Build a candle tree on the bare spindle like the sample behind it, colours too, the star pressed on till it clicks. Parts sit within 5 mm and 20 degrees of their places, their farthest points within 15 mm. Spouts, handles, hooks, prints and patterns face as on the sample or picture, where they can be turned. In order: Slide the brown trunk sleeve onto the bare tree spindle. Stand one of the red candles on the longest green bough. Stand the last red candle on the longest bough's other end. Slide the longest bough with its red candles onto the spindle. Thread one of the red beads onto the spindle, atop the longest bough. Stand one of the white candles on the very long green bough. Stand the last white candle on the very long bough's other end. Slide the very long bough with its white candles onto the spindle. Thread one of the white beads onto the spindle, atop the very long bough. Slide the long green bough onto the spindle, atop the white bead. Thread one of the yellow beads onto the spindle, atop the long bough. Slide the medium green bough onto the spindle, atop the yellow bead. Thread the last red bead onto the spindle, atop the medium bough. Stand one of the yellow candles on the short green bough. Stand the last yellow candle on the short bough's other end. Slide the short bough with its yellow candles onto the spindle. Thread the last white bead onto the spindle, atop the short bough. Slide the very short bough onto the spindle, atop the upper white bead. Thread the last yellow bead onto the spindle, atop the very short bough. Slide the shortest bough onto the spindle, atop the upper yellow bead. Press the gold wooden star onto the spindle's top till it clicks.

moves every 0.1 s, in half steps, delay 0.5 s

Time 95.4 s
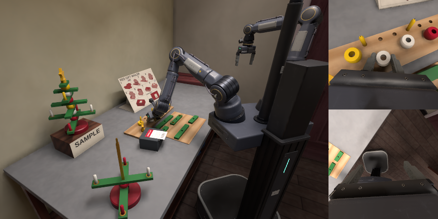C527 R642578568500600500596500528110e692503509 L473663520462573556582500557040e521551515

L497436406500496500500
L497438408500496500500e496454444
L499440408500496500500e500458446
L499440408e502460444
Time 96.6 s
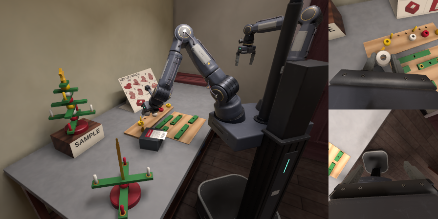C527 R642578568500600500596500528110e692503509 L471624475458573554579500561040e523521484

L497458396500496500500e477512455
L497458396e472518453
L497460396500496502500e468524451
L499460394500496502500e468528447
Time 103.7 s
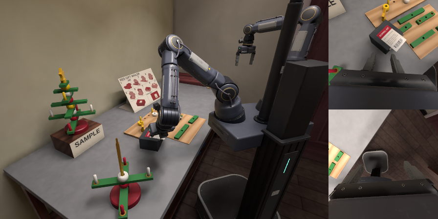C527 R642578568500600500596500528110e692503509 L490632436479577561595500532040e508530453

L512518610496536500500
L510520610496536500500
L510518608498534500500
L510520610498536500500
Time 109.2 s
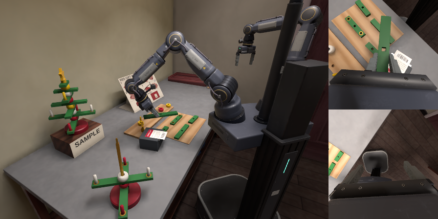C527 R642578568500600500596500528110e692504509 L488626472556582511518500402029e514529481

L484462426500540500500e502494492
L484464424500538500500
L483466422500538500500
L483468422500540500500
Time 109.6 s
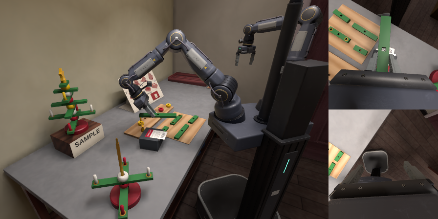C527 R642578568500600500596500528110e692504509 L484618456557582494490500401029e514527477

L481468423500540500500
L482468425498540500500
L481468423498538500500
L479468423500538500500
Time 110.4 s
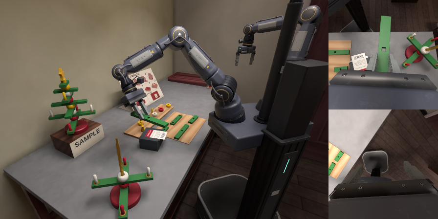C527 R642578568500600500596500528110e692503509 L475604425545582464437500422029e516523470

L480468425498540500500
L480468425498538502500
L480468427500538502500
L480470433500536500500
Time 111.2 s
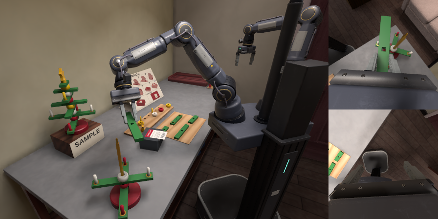C527 R642578568500600500596500528110e692503509 L465592394519582446405500468029e520518460

L502498500
hold
L500498496
L493500484
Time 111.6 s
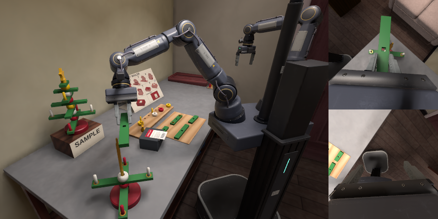C527 R642578568500600500596500528110e692503509 L463589385510582444402501483029e521517457

L485504470
L479508461
L479514463
L487522476
L496528490
L502532498
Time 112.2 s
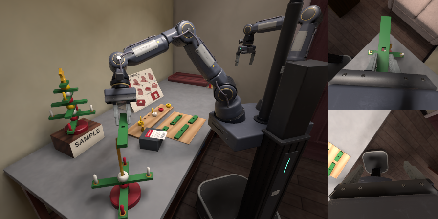C527 R642578568500600500596500528110e692503509 L461589384511582444402501482029e518520456

L502536500
L502548500
L502566500
L502584500
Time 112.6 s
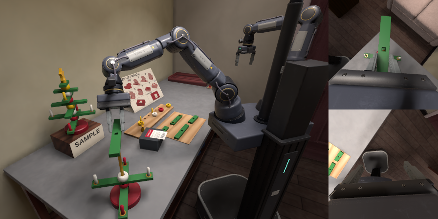C527 R642578568500600500596500528110e692503509 L457593377511582444402501482029e513525454

L504596498
L504600498
L502598500e466552505
L502582500
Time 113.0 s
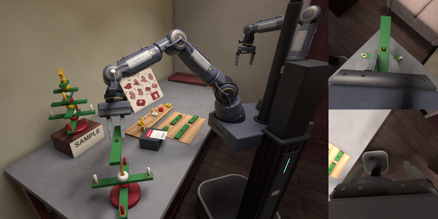C527 R642578568500600500596500528110e692503509 L457602377511582444402501482029e510528454

L502560500
L504538500
L504526500500500500510
L502512500
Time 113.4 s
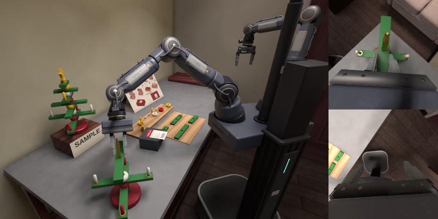C527 R642578568500600500596500528110e692503509 L457623377511582444402501482029e503538454

hold
hold
hold
L502498498
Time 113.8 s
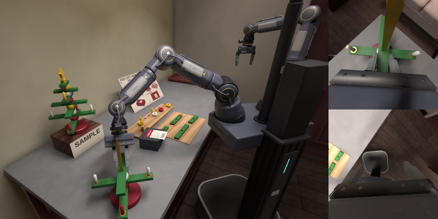C527 R642578568500600500596500528110e692503509 L457635377511582444402501482029e500544454

hold
hold
hold
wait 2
L504498500
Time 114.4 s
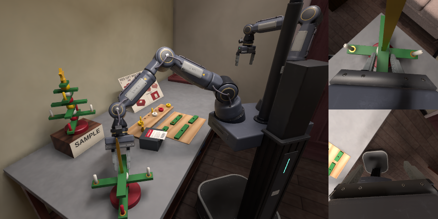C527 R642578568500600500596500528110e692503509 L457636377511582444402501482039e499544454

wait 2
L502498500
hold
L502496502
L500484512
L497472524
L495460536
L496458546500502502514
L498470562498504500500
L499488578498504500500
L499502594498504500500
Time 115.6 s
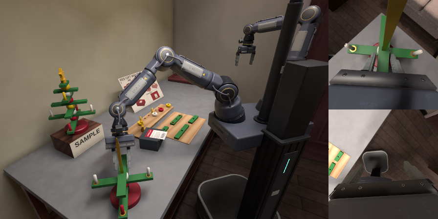C527 R642578568500600500596500528110e692503509 L457634379511582444402501482039e501542456

L501512604496506500500
L504514608496508498500
L503514604496506498500e514502566
L503516606498506498500e514506566
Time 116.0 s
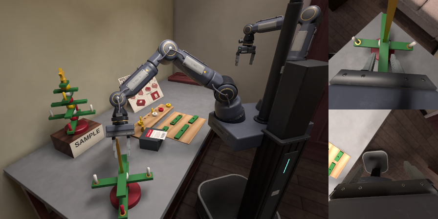C527 R642578568500600500596500528110e692503509 L456627391509582443401500484052e504536463

L503516606498506500500
L501514606496508500500
L503514604496508500500
L501516604498506500500
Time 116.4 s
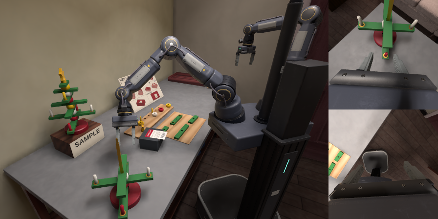C527 R642578568500600500596500528110e692503509 L456630412507580441401500489053e508535477

L501516606498506500500
L501516606496506500500
L501514606496508500500
L503514604496508500500
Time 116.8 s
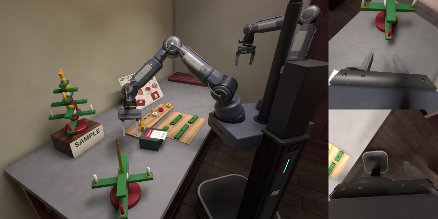C527 R642578568500600500596500528110e692503509 L457633435504578438400500494053e512536489

L503514604498506500500
L502516608498506500500
L501514604496506500500e518540549
L502516608496508500500
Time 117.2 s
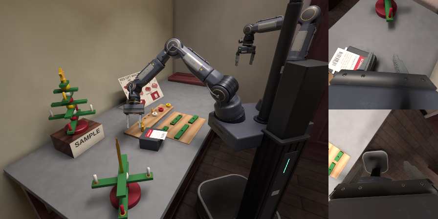C527 R642578568500600500596500528110e692503509 L457637457501577436400500499053e515540500

L501516604498508500500
L501524598498506500500
L503530582498506500500
L502536554
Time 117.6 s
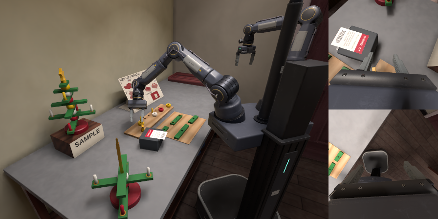C527 R642578568500600500596500528110e692503509 L457640479497575434400500504053e518547510

L501534522500502500500
L500522502
hold
hold
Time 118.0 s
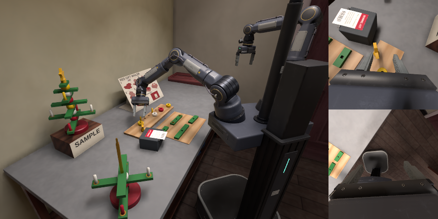C527 R642578568500600500596500528110e692503509 L457645501494573432400500509053e520558517

hold
hold
L502516500
L500534500
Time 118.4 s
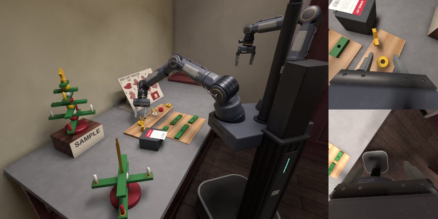C527 R642578568500600500596500528110e692503509 L457651506493573432400500510053e520563519

L500544500
L500542500
L502538500
L502528498
L502518498
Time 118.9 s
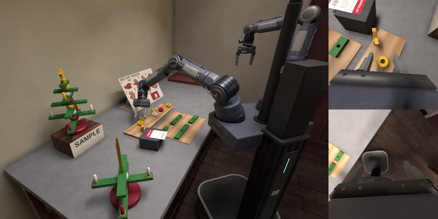C527 R642578568500600500596500528110e692503509 L457653506493573432401500510053e519565519

hold
hold
L502498498500500500460
L502498498500500500460
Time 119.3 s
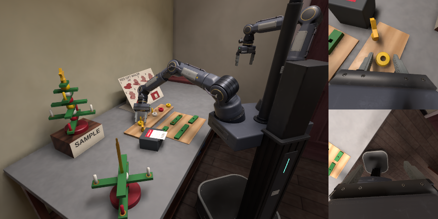C527 R642578568500600500596500528110e692503509 L457662507493573432401500510053e518572519

L502498498500500500460
hold
L502496500500500500490
L502496500500500500490
L502498498500500500490
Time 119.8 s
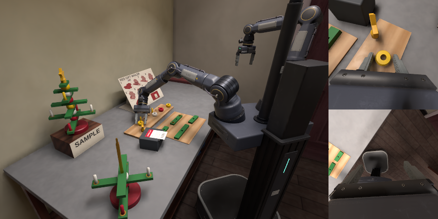C527 R642578568500600500596500528110e692503509 L457663506493573432401500510053e517573519

hold
L502498498
hold
hold
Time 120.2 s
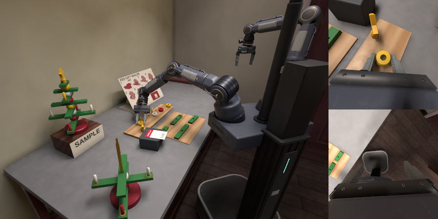C527 R642578568500600500596500528110e692503509 L457663507493573432401500510041e517573519

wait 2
L502478498
L502454498
L502426496
L504412486500498500500
L505414458500494500500e514426486
L506428426500490500500e509430478
L505440404500488500500
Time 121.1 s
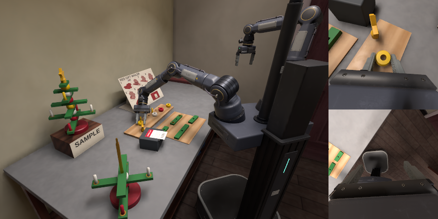C527 R642578568500600500596500528110e692503509 L457661506493573432401500510041e518569519

L505446396500488500500
L504448392498488500500
L505450394498488500500
L505450396500488500500
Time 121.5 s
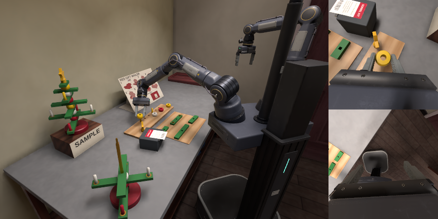C527 R642578568500600500596500528110e692503509 L458644501495573432400500508041e520554516

L505450394500486500500
L505450394500486500500
L505450394500488500500
L505448394500488500500
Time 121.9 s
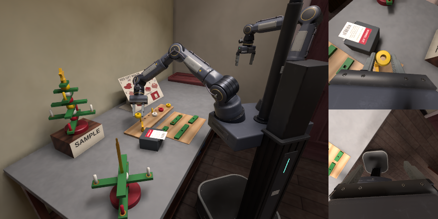C527 R642578568500600500596500528110e692503509 L458633479501573432400500499041e519542507

L504448392498486500500
L505450396498488500500e493482460
L505450396500488500500e493484458
L504448392500488502500
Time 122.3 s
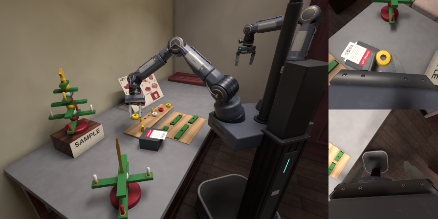C527 R642578568500600500596500528110e692503509 L458623457508573433401500489041e517533496

L504450392500486502500
L505450396500486500500
L505448394500488500500
L504448392498488500500
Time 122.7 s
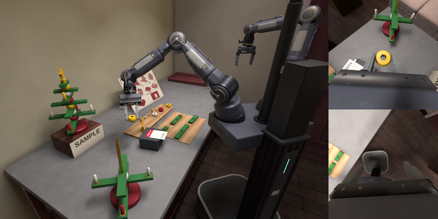C527 R642578568500600500596500528110e692503509 L458613435514573433402501480041e516529486

L507450396498488500500
L505452398500488500500
L505456404500488500500
L506464424
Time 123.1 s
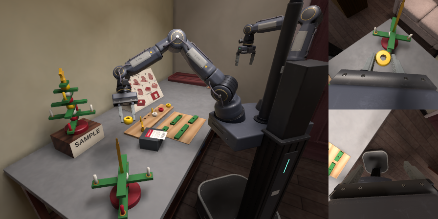C527 R642578568500600500596500528110e692503509 L459603413520573435404500471041e513527475

L504474448500494502500
L503486476
hold
L502498500
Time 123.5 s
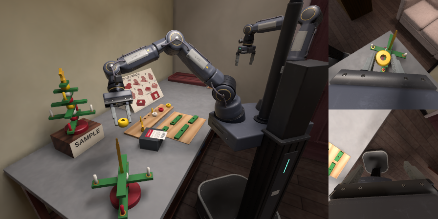C527 R642578568500600500596500528110e692503509 L459593391526573437407501462041e509530464

hold
L502498496
L501500482
L501502464
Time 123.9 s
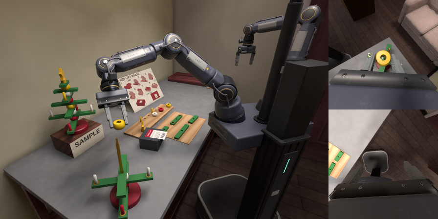C527 R642578568500600500596500528110e692503509 L459588382528573438409500459041e507531460

L502506450
L502510446
L503518464
L503526484
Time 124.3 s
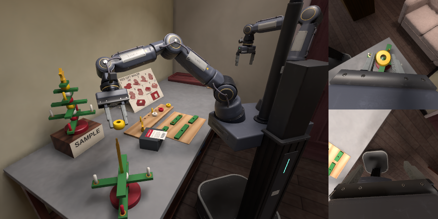C527 R642578568500600500596500528110e692503509 L459588382528573438409500459041e507532459

L504530498
L502534500
L502542500e486522508
L502554498e484528509
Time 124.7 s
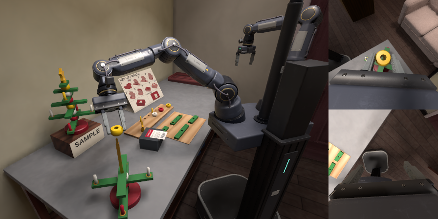C527 R642578568500600500596500528110e692503509 L459590372528573438409500459041e504536454

L502574500
L502592500
L504600498
L502596498
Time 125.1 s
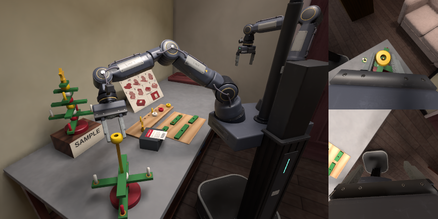C527 R642578568500600500596500528110e692503509 L459597371528573438409500459041e503539455

L504580500
L502560500
L502540500
L502526500500500500512
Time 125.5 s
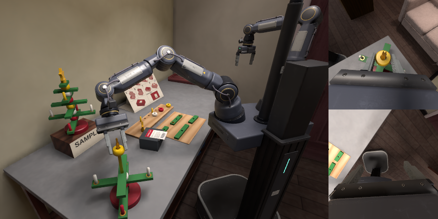C527 R642578568500600500596500528110e692503509 L459614371528573438409500459041e498547455

L502510498
L502502498
hold
hold
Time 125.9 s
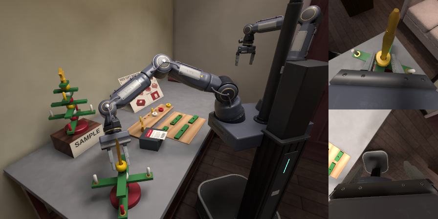C527 R642578568500600500596500528110e692503509 L459630371528573438409500459041e495555455

hold
hold
hold
L496482512
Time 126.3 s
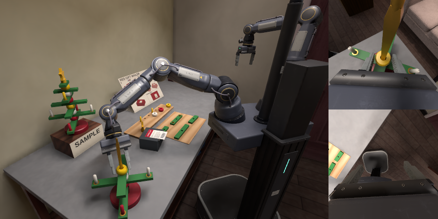C527 R642578568500600500596500528110e692503509 L459633371528573438409500459053e495556454

L491466524500500500486
L489456538500498500500
L496456548500492500500
L514472556500480502500
L534494563502470502500
L546508567502462500500
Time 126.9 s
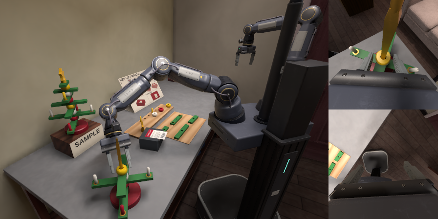C527 R642578568500600500596500528110e692503509 L458629374528573438409500459053e496554456

L550512564502460500500
L550514564502460502500
L550514564502460502500e503496522
L550514564502460502500e503498522
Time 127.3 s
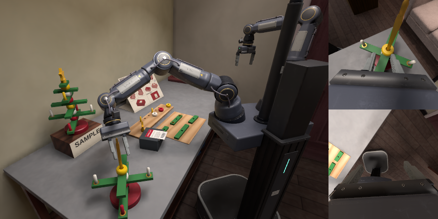C527 R642578568500600500596500528110e692503509 L460624385535574442415500448039e497549461

L550514564502460502500
L548512564502460502500
L548514566502460502500
L548514568502458502500
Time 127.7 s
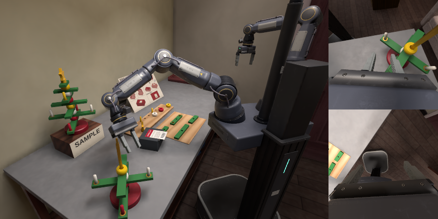C527 R642578568500600500596500528110e692503509 L470627399549575455433499425039e498548466

L546514567502460502500
L548514566502460502500
L548514566502460504500
L546512567502460504500
